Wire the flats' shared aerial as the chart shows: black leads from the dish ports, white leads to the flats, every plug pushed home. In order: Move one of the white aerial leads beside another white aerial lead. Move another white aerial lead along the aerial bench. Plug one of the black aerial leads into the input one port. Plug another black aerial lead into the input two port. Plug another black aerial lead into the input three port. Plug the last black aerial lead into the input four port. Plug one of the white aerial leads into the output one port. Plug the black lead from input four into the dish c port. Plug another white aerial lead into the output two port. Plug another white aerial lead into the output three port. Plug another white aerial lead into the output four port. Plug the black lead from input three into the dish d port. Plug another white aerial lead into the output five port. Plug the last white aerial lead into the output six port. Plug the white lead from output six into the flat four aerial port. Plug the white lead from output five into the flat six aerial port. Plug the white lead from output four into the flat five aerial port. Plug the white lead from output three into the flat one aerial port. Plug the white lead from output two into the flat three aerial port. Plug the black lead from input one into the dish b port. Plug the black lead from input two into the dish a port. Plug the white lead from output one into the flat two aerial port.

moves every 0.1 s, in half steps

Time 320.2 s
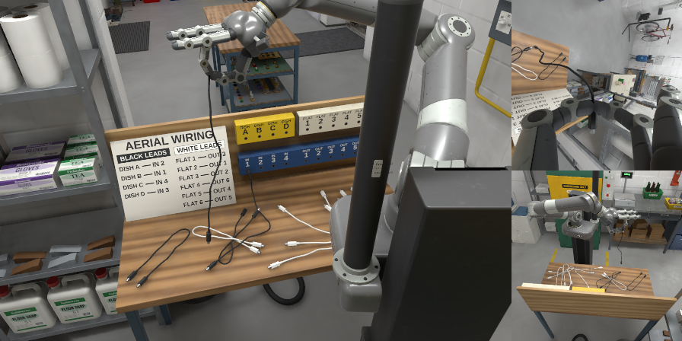C536 R468588473426561472443421478000t500483659i530612667m500503661r470615665e612577483

Rt500510494i500502499m500486490r500499501
Ri500501499m500485490r500497502
Rt500511494m500484489r500496503
Ri500499501r500497502
Rt500512493i500496503m500483488r500497502
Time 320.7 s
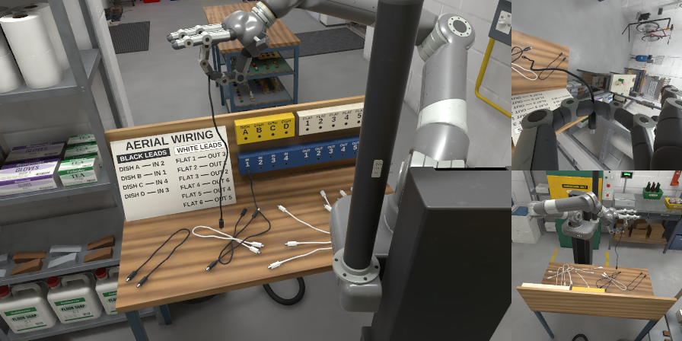C536 R468588473426561472443421478000t500483659i530613667m500504661r470611668e612577483

Rm500482488
Ri500498501m500481487r500497502
Rt500513492m500481486r500496502
Ri500499500m500480486r500496502
Rt500514491i500496503m500480485r500496502
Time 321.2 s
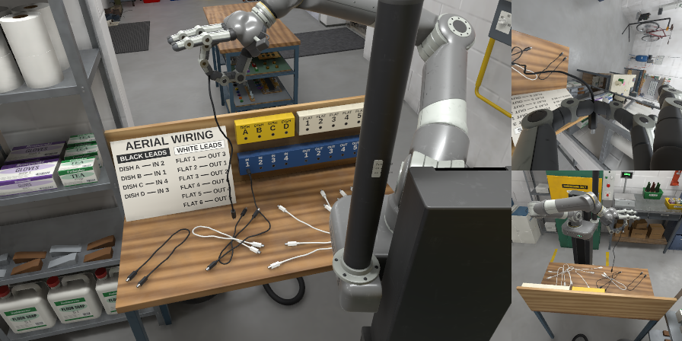C536 R468588473426561472443421478000t500483659i530609669m500503661r470606671e612577483

Ri500493504m500479484r500494503
Rt500515491r500493503
R487518476500504500500i500499501r500494503e500502502
R470542443498512502500i500497501r500494503e499492496
R473572444498514502500i500497501e507494495
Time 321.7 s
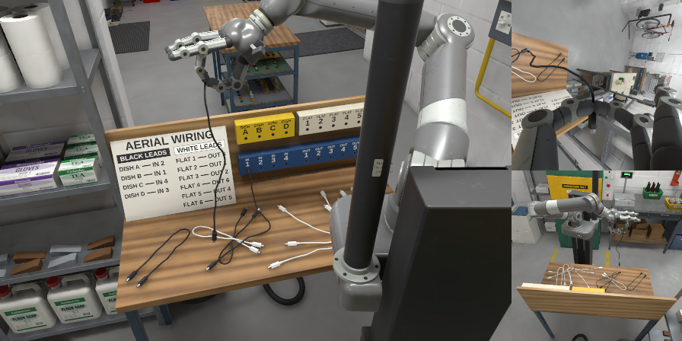C536 R464592468424560475443420481000t500484659i530606672m500504661r470598675e612577483

R491598477500510500500i500502498r500496502e518512500
R513608514e526536509
R523608536e531552514
R529604545e535560513
R535602552e539564511
